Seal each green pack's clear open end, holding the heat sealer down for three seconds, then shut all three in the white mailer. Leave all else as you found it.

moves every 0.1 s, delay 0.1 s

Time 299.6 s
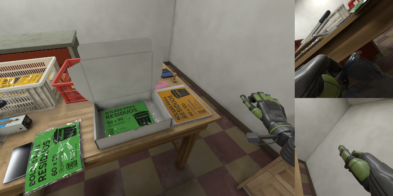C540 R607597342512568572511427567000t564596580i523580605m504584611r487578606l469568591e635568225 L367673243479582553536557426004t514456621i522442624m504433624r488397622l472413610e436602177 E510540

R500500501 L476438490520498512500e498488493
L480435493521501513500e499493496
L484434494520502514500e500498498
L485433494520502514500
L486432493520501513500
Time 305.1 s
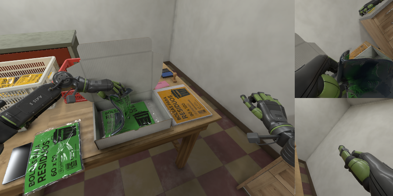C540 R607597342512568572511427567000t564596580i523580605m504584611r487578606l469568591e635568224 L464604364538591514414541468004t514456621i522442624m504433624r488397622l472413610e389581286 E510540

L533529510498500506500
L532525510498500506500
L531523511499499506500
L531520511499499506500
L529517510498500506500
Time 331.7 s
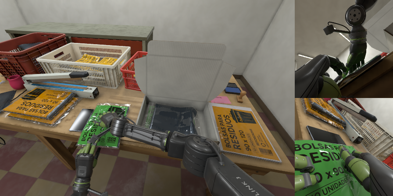C540 R448642352483596522441473576000t564596580i523580605m505584611r487579606l469568591e540591292 L441643328508517598499599483058t515490624i523417626m506416625r490460567l479460559e397615232 E510540

hold
Ri501500500m500500501
hold
Rr499499500
R501501499 Lt500495500i500505500m500505500
R501500497
R501500494m499500502 Lt500495500m500505500
R501499489i499500500r500499501 L501498501t500496500i500505500m500505500
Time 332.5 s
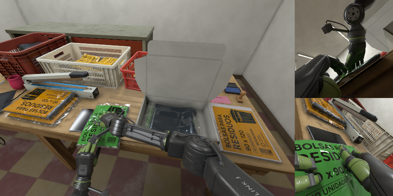C540 R448642351484596522441473576000t564596580i524580605m505584611r486579605l469568591e540591292 L441643329508517598499598483051t515486624i523420626m506420625r490460567l479460559e397616232 E510540

R500499486 Lt500496500i500505500m500505500
R500500487r501499500 Lt500496500i500506500m500505500
R501499491m500498500 L500498500t500496500i500506500m500505500
R501499495m501498499 L500497500t500496500i500506500m500505500
R502496498 L501497500t500496500i500506500m500505500
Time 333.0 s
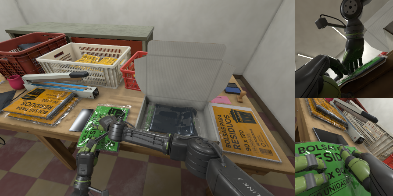C540 R448642346484596521441473576000t564596580i523581605m504585612r487578606l469568591e542593291 L441643329508517598499598483038t515481624i523428626m506427625r490460567l479460559e397616232 E510540

R504491499 L501497499t500496500i500506500m500505500
R505486500 L501496499t500496500i500506500m500505500
R505484501r500501500e507490505 L501495500t500496500i500506500m500505500
R505486501m500501500 L501495500t500495500i500506500m500505500
R503491500 L500495500t500495500i500506500m500505500
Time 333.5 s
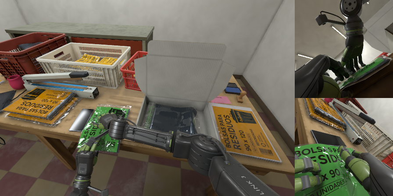C540 R449637346484596521441474577000t564596580i523580605m505583611r487578606l469568591e545591293 L441642329508518598499598482024t515475624i523437626m506435625r490460567l479460559e397615232 E510540

L500496500t499495500i500506500m500505500
L501496500t499495500i500507500m500505500
R501498499 L501496500t500495500i500507500m500505500
L501496500t500495500i500507499m500505500e497498503
L501497500t500494500i500508498m500505500
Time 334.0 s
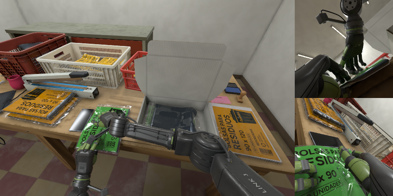C540 R450635346484596521441474577000t564596580i523580605m505584611r487579606l469568591e546589293 L441640330508518598499598482009t515468625i524446626m506442625r490460567l479460559e396614232 E510540

R501499500 L501497501t500494500m500505500
L501497501t500493500m500506500
Lt500495499m500506499
L500498500t500496499m500507499
Lt500489497i498504498m500503498r500500499
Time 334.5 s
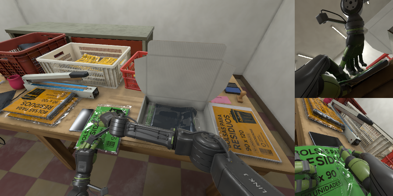C540 R450635346484596521441474577000t564596580i523580605m505584611r487579606l469568591e546589293 L441639330508518598499598482001t515466626i525451625m506448626r490460567l479460559e395614233 E510540

Lt501484496i497506498m500504497r500500497l500500498
Lt501481494i497507497m499505496
Lr500500497l500500497
Lr500500497
Lr500500497l501499498
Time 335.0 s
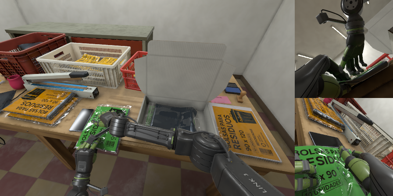C540 R450635346484596521441474577000t564596580i523580605m505584611r487579606l469568591e546589293 L441639330508518598499598483000t515463625i524450625m506449625r490460564l479460557e395614233 E510540

Lr500500497l501499498
Lr500500497l500499498
Ll500500498
L501499499r500499497l500500498
Ll500499498
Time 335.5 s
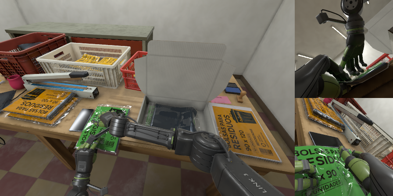C540 R450635346484596521441474577000t564596580i523580605m505584611r487579606l469568591e546589293 L441639330508518598499598483000t515462625i524451625m506450625r490460559l479459554e395614233 E510540

Ll500499498
Lr500499499
Le507505491
Lr499499499e516511479
Lr499499499e523513474
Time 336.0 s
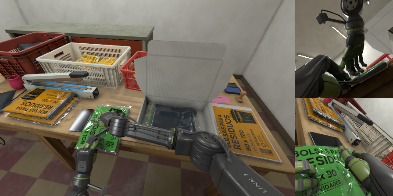C540 R450635346484596521441474577000t564596580i523580605m505584611r487579606l469568591e546589293 L442639330508517598499598483000t515462625i524451625m506451625r490459557l478458551e396615231 E510540

L500499499e526513474
Lr500498499e527513477
L500499499500499501500r500499499e529513479
L500499499e530512482
Le531511485
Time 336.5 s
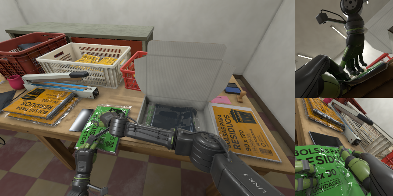C540 R450635346484596521441474577000t564596580i523580605m505584611r487579606l469568591e546589293 L441639330507517598498598483000t515462625i524451625m506451625r490457556l478458551e410622218 E510540

L500500500e531510487
Le528508490
L500499499
hold
hold
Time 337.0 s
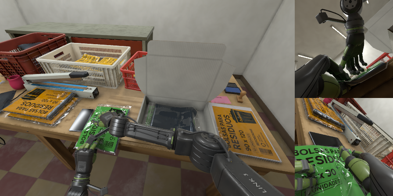C540 R450635346484596521441474577000t564596580i523580605m505584611r487579606l469568591e545589294 L441639330508517598498598483000t515462625i524451625m506451625r490457556l478458551e424626212 E510540

hold
hold
R506494494502501502500 L501492502499500500500
R511488488505502503500 L502484504498500500500
R519480481508504505500 L503473507496500500500
R525474474510505507500 L503464510495500500500
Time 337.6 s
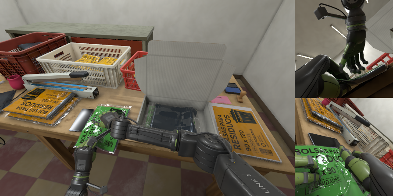C540 R452633344482595525443470576000t564596580i523580605m505584611r487579606l469568591e550591293 L442636331508519598498598481000t515462625i524451625m506451625r490457556l478458551e424626211 E510540

R531470471511506508500e537513493 L504457514495500501500
R533469473511506507500 L504455517494500501500
R537472481509505506500 L503454523494500501500
R542476491507505504500 L503456527494499500500
R547479501505505502500e540494493 L503456531493499500500
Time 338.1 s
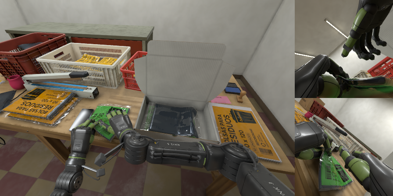C540 R468617332474586544456448574000t564596580i523580605m505584611r487579606l469568591e569597289 L443614341508530595497596471000t514461625i524452625m506450625r490457556l478458551e427628214 E510540

R550481508503504501500e543488493 L504455532493500500500
R552482511502504501500e544486490 L504454530493500501500
R551482510502504501500e543487487 L503453526493500501500e513505560
R550481509503504501500e541486484 L502450521494500500500e494497561
R550482509503504501500e541484481 L502447517494500500500e478489563
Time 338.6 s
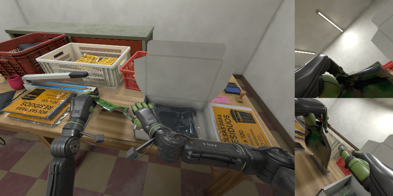C540 R494607336475582552464442573000t564596580i523580605m505584611r487579606l469568591e592592283 L444591357507542591497591458000t515461625i524452625m506450625r490457556l478458551e439635241 E510540

R550482509503504501500e540483478 L506448515494500501500e478483564
R550481509503504501500e537483476 L512451514495501501500e491478564
R551481509503504501500e535483474 L523457516495502500500e507477560
R551482508502504501500e533482472 L532462518496502500500
R550482508502504501500e529481472 L538465519496503501500
